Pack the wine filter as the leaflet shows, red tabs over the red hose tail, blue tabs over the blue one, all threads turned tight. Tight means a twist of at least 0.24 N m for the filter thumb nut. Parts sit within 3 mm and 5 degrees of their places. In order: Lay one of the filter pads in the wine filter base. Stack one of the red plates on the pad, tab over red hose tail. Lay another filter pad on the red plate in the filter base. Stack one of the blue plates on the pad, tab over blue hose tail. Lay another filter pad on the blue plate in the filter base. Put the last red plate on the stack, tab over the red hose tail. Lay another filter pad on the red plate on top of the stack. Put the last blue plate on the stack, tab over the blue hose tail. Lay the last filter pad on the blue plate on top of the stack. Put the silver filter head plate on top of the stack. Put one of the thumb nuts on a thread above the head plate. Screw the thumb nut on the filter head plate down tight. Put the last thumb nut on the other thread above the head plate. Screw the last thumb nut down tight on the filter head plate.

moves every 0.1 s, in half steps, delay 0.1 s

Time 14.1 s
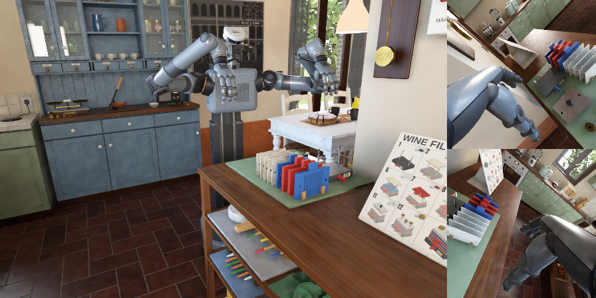C517 R504537553500600500523500403096t517487622i529606624m506607625r482607621e420526600 L612538585500600499478501598096t517513622i529394623m506393625r482393621e638539679

hold
R500496500 L500496500
R500488500e500488500 L500488500e500488500
R501476502e500474500 L500476500e500474500
R501464502e500464500 L500464500e500464500
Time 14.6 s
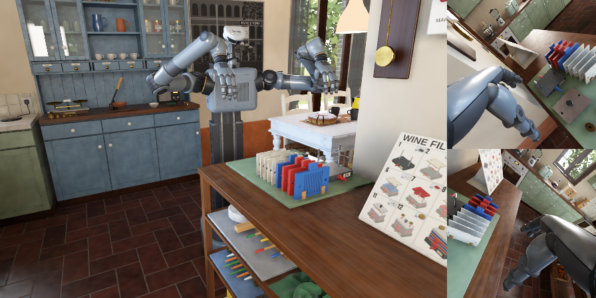C517 R504535552500600500523500403096t517487622i529606624m506607625r482607621e421525600 L612536585500600499478501598096t517513622i529394623m506393625r482393621e638538679

R499454503e502458499 L499454503e499458498
R500448500e502454499 L499448503e499454496
R500450500e502452499 L500450500e499452498
R500454500e500454500 L500452500e500452500
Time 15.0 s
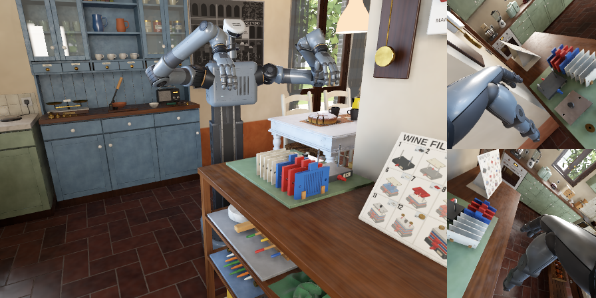C517 R504525553500600500523500403096t517487622i529606624m506607625r482607621e421516600 L612526585500600499478501598096t517513622i529394623m506393625r482393621e638530678

R500452500e500454500 L500452500e500454500
R500454500e500454500 L500454500e500456500
R500456500e498456501 L500458500e501456502
R498460501e498458501 L500460500e501458502
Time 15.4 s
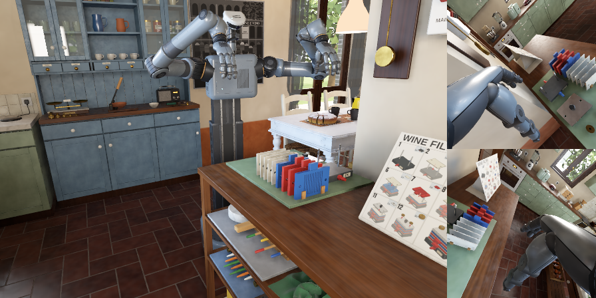C517 R504514553500600500523500403096t517487622i529606624m506607625r482607621e421506600 L612515585500600499478501598096t517513622i529394623m506393625r482393621e638519678

R498456501e500458500 L500456500e500458500
R500454500e500454500 L500454500e500456500
R500456500e500454500 L500456500e501456502
R500456500e500456500 L500458500e501456502
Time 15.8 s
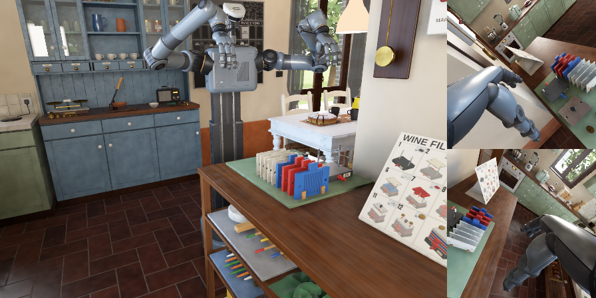C517 R504505553500600500523500403096t517487622i529606624m506607625r482607621e421496600 L612506585500600499478501598096t517513622i529394623m506393625r482393621e638510678

R500458500e500458500 L498458501e500458500
R500460500e500458500 L498460501e501460502
R500468500e498464501 L500468500e499464504
R500478500e496472501 L501478502e499474504
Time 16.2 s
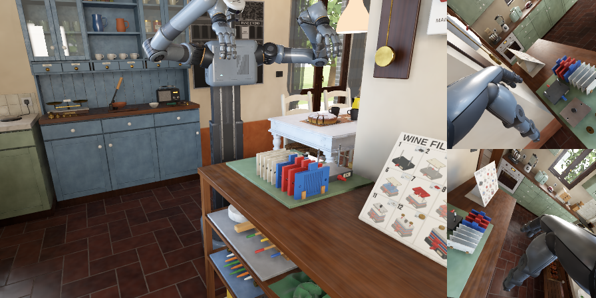C517 R504496552500600500523500403096t517487622i529606624m506607625r482607621e421487600 L612497585500600499478501598096t517513622i529394623m506393625r482393621e638500678

Le501490502
Re500498500 L500498500e500498500
hold
hold
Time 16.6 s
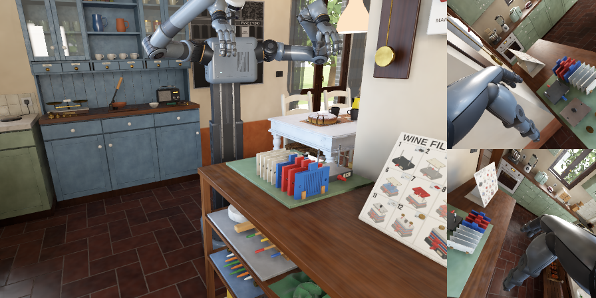C517 R504494553500600500523500403096t517487622i529606623m506607625r482607621e421484600 L612495585500600499478501598096t517513622i529394623m506393625r482393621e638497679

hold
hold
B500500496
B500500488
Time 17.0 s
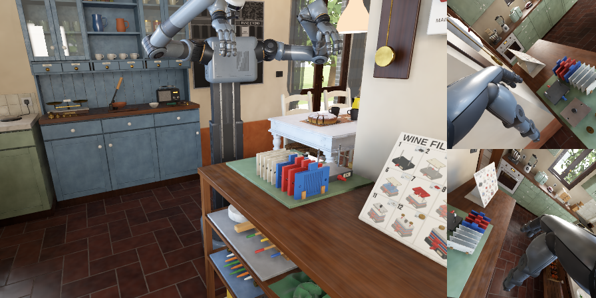C517 R504494552500600500523500403096t517487622i529606623m506607625r482607621e420483600 L612495585500600499478501598096t517513622i529394623m506393625r482393621e638497679

B500500478
R496500501 B500500470
R494500500 L495498497 B500500462
B499500455
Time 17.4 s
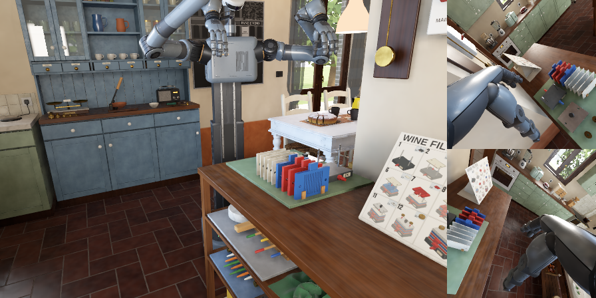C517 R494494553500600500516500401096t517487622i529606623m506607625r482607621e415483605 L604495578500600499484501599096t517513622i529394623m506393625r482393621e637497672

B499500448
L498500501 B499500442
R499498503 B500500436
L498500501 B500500431
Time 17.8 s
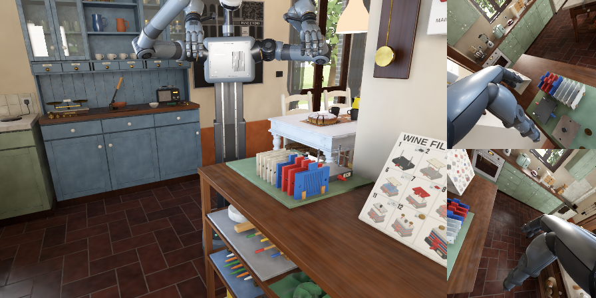C517 R471494558500600500500500400096t517487622i529606623m506607625r482607621e403483621 L584495564500600499501501600096t517513622i529394623m506393625r482393621e632497653

B500500426
B499500422
L496498501 B499500419
B499500418
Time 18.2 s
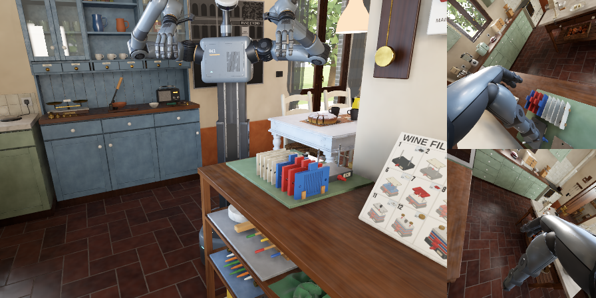C517 R441494569500600500478500402096t517487622i529606623m506607625r482607621e389483646 L552496551500600500523501597096t517513622i529394623m506393625r482393621e620497627

R499498504 B499500416
B499500415
B500500416
B500500418
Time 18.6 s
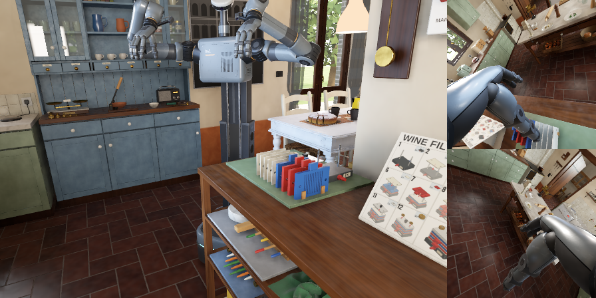C517 R412494591500600500454500411096t517487622i529606623m506607625r482607621e380483677 L515495545499600500546501589096t517513622i529394623m506393625r482393621e599497602

B499500420
B499500424
B499500428
B500500433
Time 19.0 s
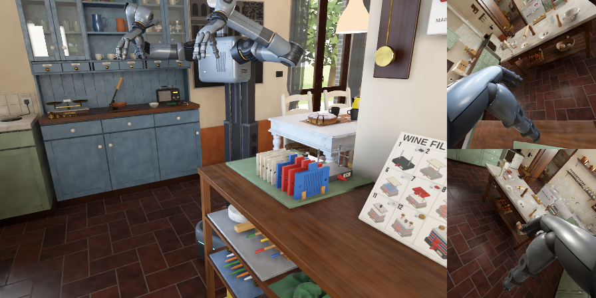C517 R390494616500600500435500424096t517487622i529606623m506607625r482607621e379483708 L479495548499600500566501575096t517513622i529394623m506393625r482393621e574497583

B500500438
R501500497 L504500499 B500500445
B499500452
B499500460
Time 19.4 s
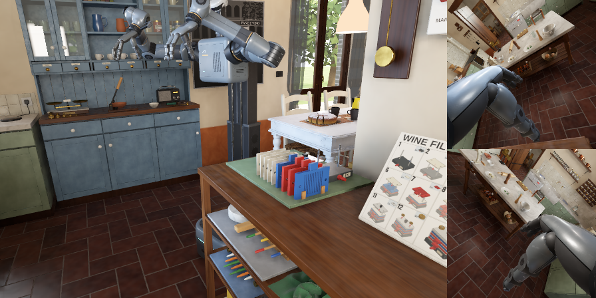C517 R377494639500600500422500437096t517487622i529606623m506607625r482607621e384483733 L453495555499600500578501562096t517513622i529394623m506393625r482393621e552497573

R504498499 B500500467
B500500475
L501500497 B500500483
R501500496 L503500495 B500500492
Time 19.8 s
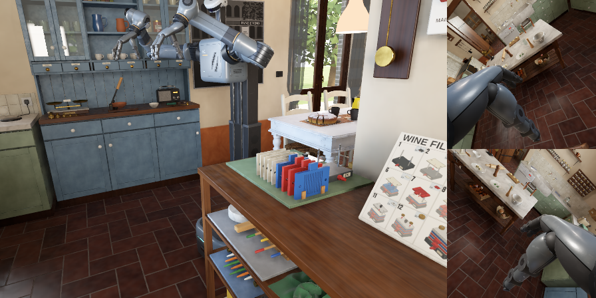C517 R373494651500600500417500445096t517487622i529606623m506607625r482607621e389483745 L441495561499600500584501555096t517513622i529394623m506393625r482393621e539497569

L503500497 B503500499
B510500505
B520500510
B530500516
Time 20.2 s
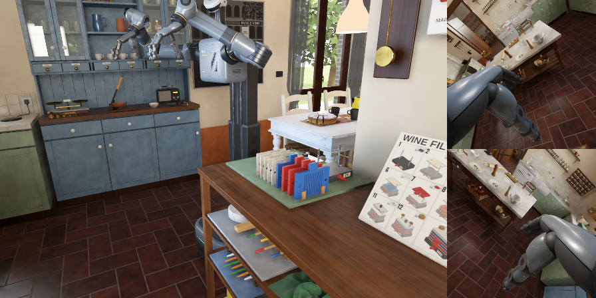C517 R372493650500600500417500445096t517487622i529606623m506607625r482607621e388483745 L440495560499600499584501555096t517513622i529394623m506393625r482393621e536497568

B539501520
B547501524
L496504493 B553501525
R500502494 B558502526
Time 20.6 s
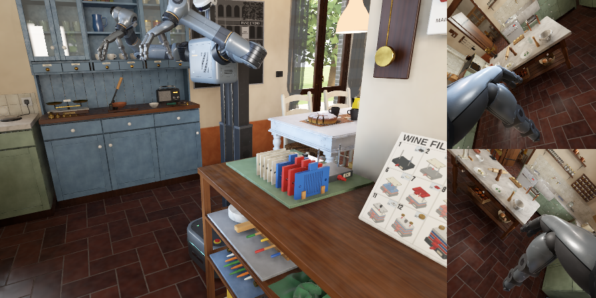C517 R359494632500600500420500440096t517487622i529606623m506607625r482607621e372483730 L432495546499600500580501560096t517513622i529394623m506393625r482393621e530497560

B561502529
B563502529
B563502527
B561502528
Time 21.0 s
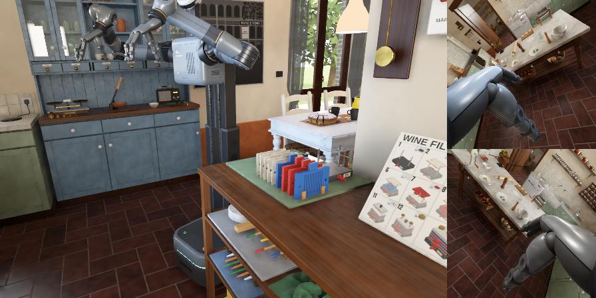C517 R344494603500600500426500433096t517487622i529606623m506607625r482607621e348483703 L424495524499600500575501566096t517513622i529394623m506393625r482393621e520497548

B557502526
B552501523
R506496505 B545501520
B538501518
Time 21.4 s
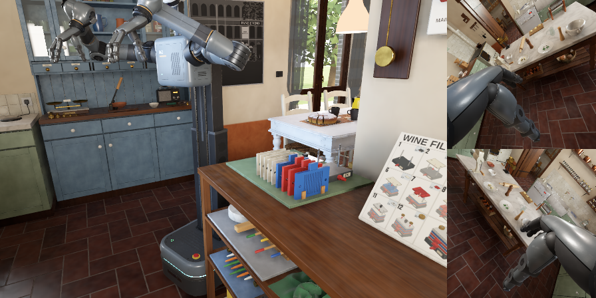C517 R331495576500600501431501428096t517487622i529606623m506607625r482607621e328483675 L417496503500600500570500572096t517513622i529394623m506393625r482393621e512497535

B529501514
R504498507 B520500508
B510500503
L502496508
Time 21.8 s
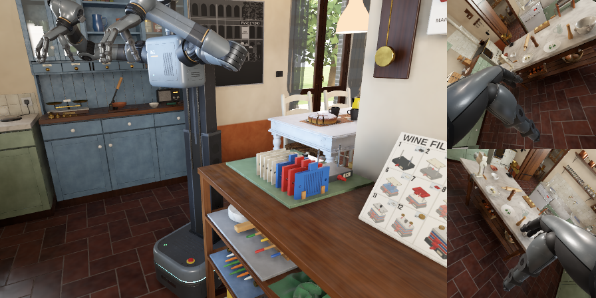C517 R326495563500600501434501425096t517487622i529606623m506607625r482607621e318483660 L415496494499600500567500574096t517513622i529394623m506393625r482393621e508497528

hold
B501500501
R500498500 B503500502
B504500503
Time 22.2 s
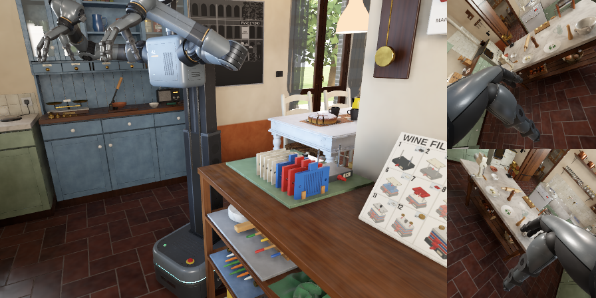C517 R327494564500600500434500425096t517487622i529606623m506607625r482607621e317483659 L416495495499600499567501574096t517513622i529394623m506393625r482393621e507497527

B505500503
B506500503
B507500503
B507500504
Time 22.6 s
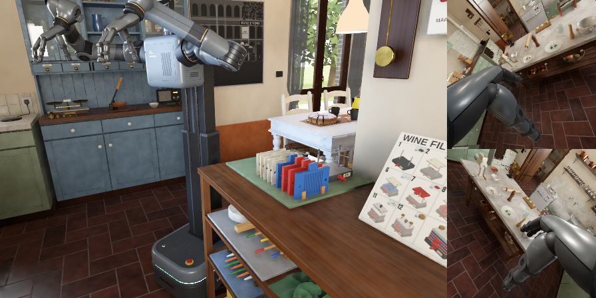C517 R325494561500600500434500424096t517487622i529606623m506607625r482607621e316483657 L415495492499600500566501575096t517513622i529394623m506393625r482393621e507497526

B507500504
B508500504
B509500504
B510500505
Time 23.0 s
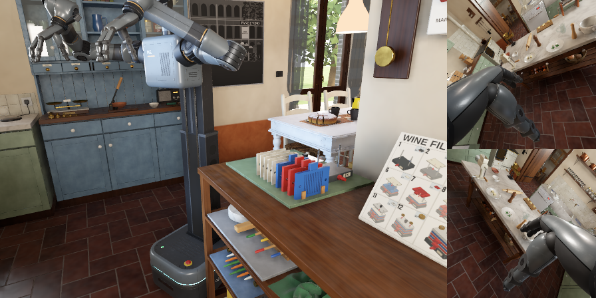C517 R324494557500600500435500424096t517487622i529606623m506607625r482607621e313483653 L415495489499600500565501576096t517513622i529394623m506393625r482393621e506497524

B510500505
B510500505
B510500505
B511500505
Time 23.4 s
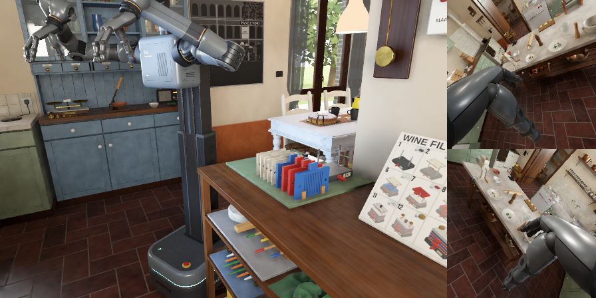C517 R323494552500600500437500423096t517487622i529606623m506607625r482607621e310483648 L414495486499600500564501577096t517513622i529394623m506393625r482393621e505497522

B511500505
B511500505
B511500505
B511500505
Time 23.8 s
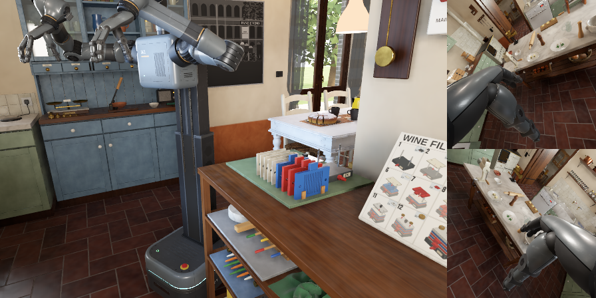C517 R321494546500600500438500422096t517487622i529606623m506607625r482607621e307483642 L413495481499600500563501578096t517513622i529394623m506393625r482393621e503497519

B510500505
B510500505
B510500504
B509500504
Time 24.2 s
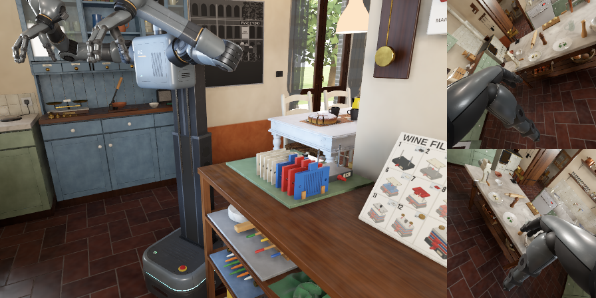C517 R319494541500600500439500421096t517487622i529606623m506607625r482607621e304483637 L413495478499600500562501579096t517513622i529394623m506393625r482393621e502497517

B508500504
B508500504
B508500504
B507500503
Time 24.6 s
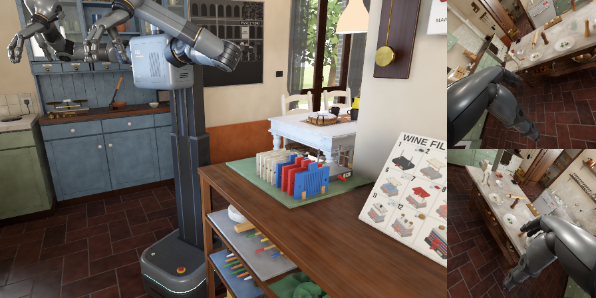C517 R318494537500600500440500420096t517487622i529606623m506607625r482607621e302483632 L412495475499600500561501579096t517513622i529394623m506393625r482393621e501497514

B506500503
B505500502
B504500502
B503500502
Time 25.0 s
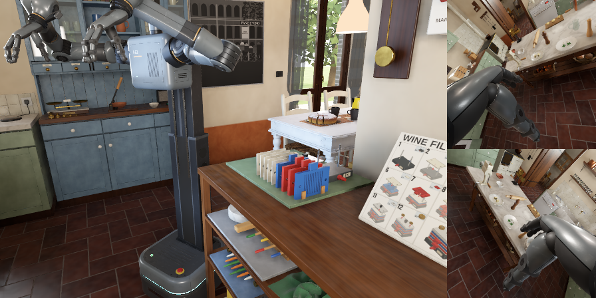C517 R317494534500600500440500420096t517487622i529606623m506607625r482607621e300483629 L412495472499600500560501580096t517513622i529394623m506393625r482393621e501497513

hold
B501500501
hold
hold
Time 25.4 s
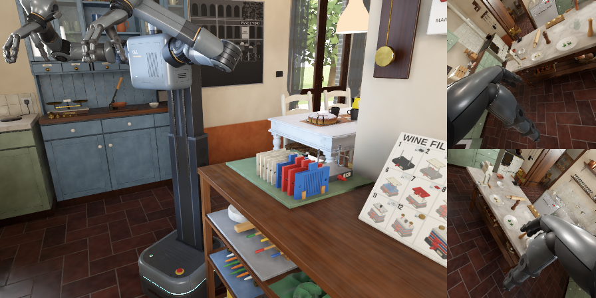C517 R317494533500600500441500419096t517487622i529606623m506607625r482607621e300483628 L412495472499600500560501580096t517513622i529394623m506393625r482393621e501497512

hold
hold
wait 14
B500500499
B501500496
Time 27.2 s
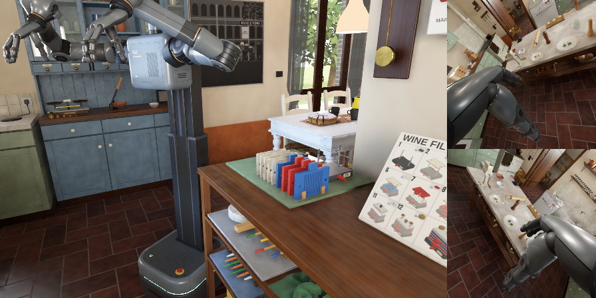C517 R317494533500600500441500419096t517487622i529606623m506607625r482607621e300483628 L412495472499600500560501580096t517513622i529394623m506393625r482393621e501497512

hold
hold
hold
hold
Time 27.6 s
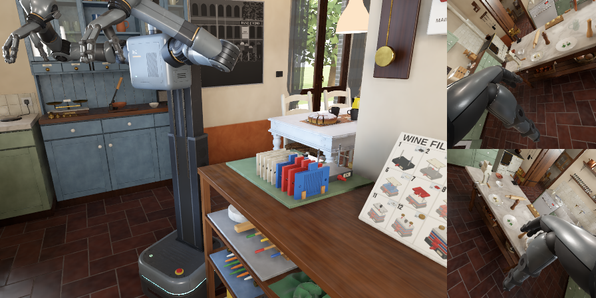C517 R316494534500600500440500420096t517487622i529606623m506607625r482607621e300483628 L410495472499600500561501580096t517513622i529394623m506393625r482393621e500497512

hold
hold
hold
hold
hold
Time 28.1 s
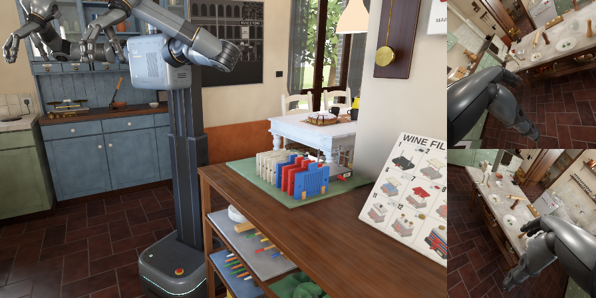C517 R316494534500600500440500420096t517487622i529606623m506607625r482607621e300483628 L411495472499600500561501580096t517513622i529394623m506393625r482393621e500497512

hold
hold
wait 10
B500500498
B499500494
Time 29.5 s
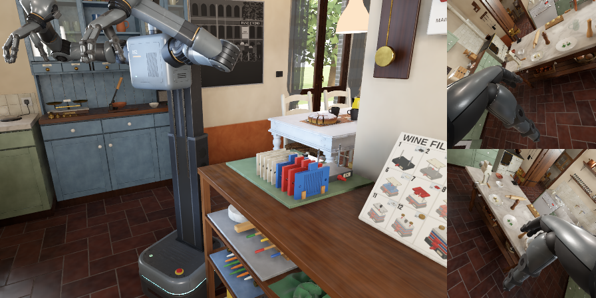C517 R316494534500600500440500420096t517487622i529606623m506607625r482607621e300483628 L411495472499600500560501580096t517513622i529394623m506393625r482393621e500497512

B498500490
B497500487
B497500486
B497500484
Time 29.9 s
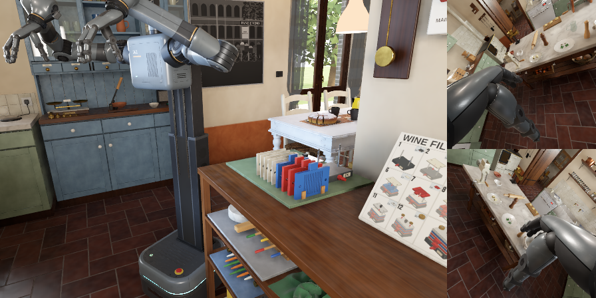C517 R315494537500600500438500421096t517487622i529606623m506607625r482607621e300483632 L408495473499600500562501578096t517513622i529394623m506393625r482393621e497497511

B497500484
B497500484
B497500485
B497500486
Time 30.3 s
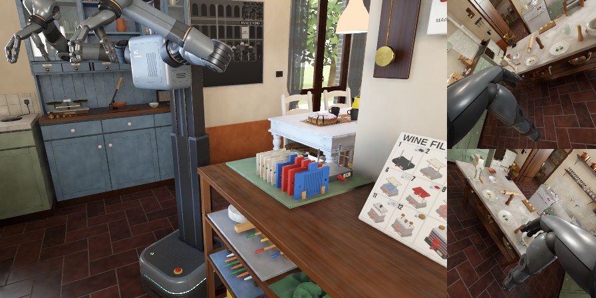C517 R312494544500600500435500424096t517487622i529606623m506607625r482607621e302483639 L401495475499600500566501575096t517513622i529394623m506393625r482393621e493497509

B498500489
B499500492
B499500494
hold
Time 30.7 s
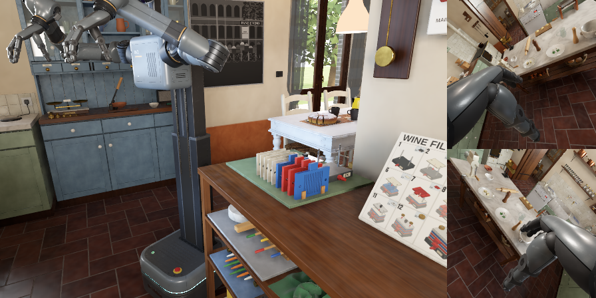C517 R310494548500600500432500426096t517487622i529606623m506607625r482607621e303483644 L397495477499600500568501573096t517513622i529394623m506393625r482393621e490497507

hold
hold
hold
hold
hold
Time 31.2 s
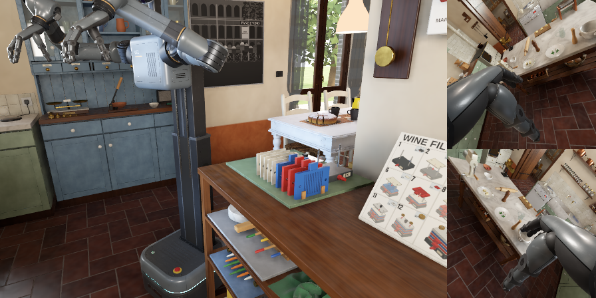C517 R309494549500600500432500427096t517487622i529606623m506607625r482607621e303483645 L396495477499600500569501573096t517513622i529394623m506393625r482393621e489497507

hold
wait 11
B499500500
B493500497
B481500494
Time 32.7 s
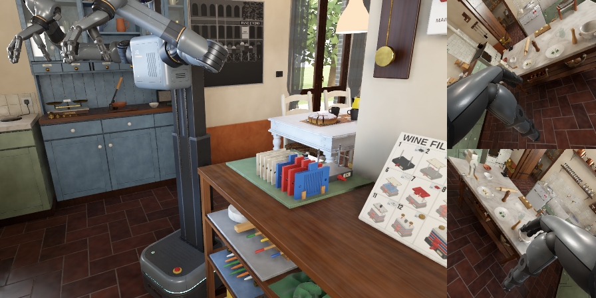C517 R309494549500600500432500427096t517487622i529606623m506607625r482607621e303483645 L396495477499600500569501572096t517513622i529394623m506393625r482393621e489497507

B468500490
B456500486
B447501481
B441501479
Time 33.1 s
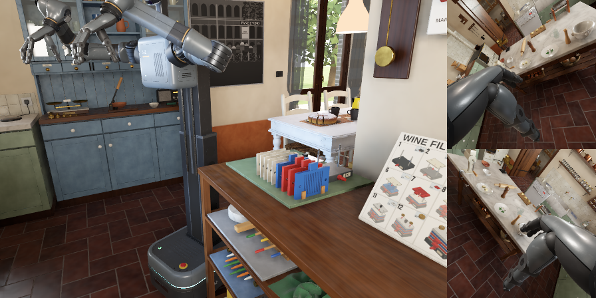C517 R316495563500600501429501430096t517487622i529606623m506607625r482607621e312483658 L400496488500600500572500570096t517513622i529394623m506393625r482393621e494497514

R504496507 L504496507 B438501477
B436501478
B437501477
B441501478
